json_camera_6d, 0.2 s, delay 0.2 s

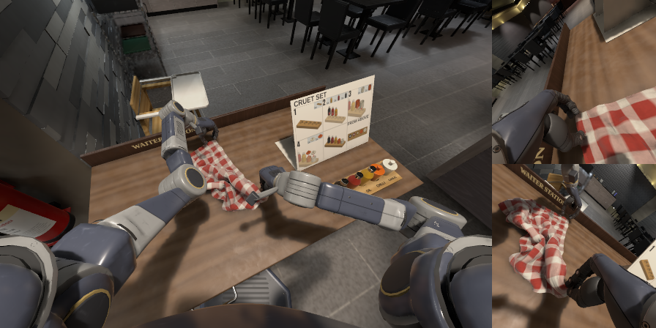R 69 89 606, 0 58 82, -31 -78 55, 0, tips 14 39 124, 24 47 125, 6 48 124, -10 43 56, -22 42 51. L -169 -116 827, 0 58 81, -68 60 -43, 32, tips 15 -23 124, 24 -71 125, 6 -70 126, -10 -40 66, -22 -39 60. Base. Head 0 54. Camera 1453, 0 -58 -81
{"right": {"position": [0.069, 0.089, 0.606], "rotation": [-0.951, 0.251, -0.181, -0.309, -0.776, 0.550], "gripper": 0.000, "thumb": [0.014, 0.039, 0.124], "index": [0.024, 0.047, 0.125], "middle": [0.006, 0.048, 0.124], "ring": [-0.010, 0.043, 0.056], "little": [-0.022, 0.042, 0.051]}, "left": {"position": [-0.169, -0.116, 0.827], "rotation": [0.737, 0.550, -0.393, -0.676, 0.598, -0.431], "gripper": 0.032, "thumb": [0.015, -0.023, 0.124], "index": [0.024, -0.071, 0.125], "middle": [0.006, -0.070, 0.126], "ring": [-0.010, -0.040, 0.066], "little": [-0.022, -0.039, 0.060]}, "base": [0.000, 0.000, 0.000], "head": [0.000, 0.949]}

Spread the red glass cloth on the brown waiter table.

{"right": {"position": [0.069, 0.089, 0.606], "rotation": [-0.951, 0.251, -0.181, -0.309, -0.776, 0.550], "gripper": 0.000, "thumb": [0.019, 0.069, 0.109], "index": [0.018, 0.033, 0.118], "middle": [0.005, 0.035, 0.116], "ring": [-0.010, 0.043, 0.056], "little": [-0.021, 0.042, 0.051]}, "left": {"position": [-0.168, -0.101, 0.847], "rotation": [0.738, 0.549, -0.391, -0.675, 0.601, -0.429], "gripper": 0.032, "thumb": [0.015, -0.024, 0.124], "index": [0.024, -0.070, 0.125], "middle": [0.006, -0.071, 0.126], "ring": [-0.010, -0.040, 0.066], "little": [-0.021, -0.039, 0.060]}, "base": [0.000, 0.000, 0.000], "head": [0.000, 0.949]}
